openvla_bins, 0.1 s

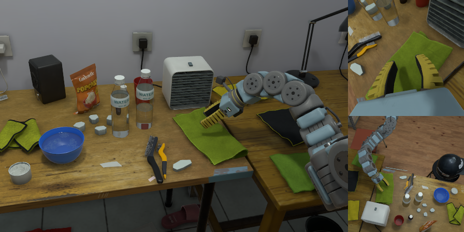R 110 11 1177, -70 48 53, 24 -53 81, 49. Base. Camera 1471, 7 -83 -56

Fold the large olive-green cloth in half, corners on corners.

126 128 129 128 125 126 134 128 128 128
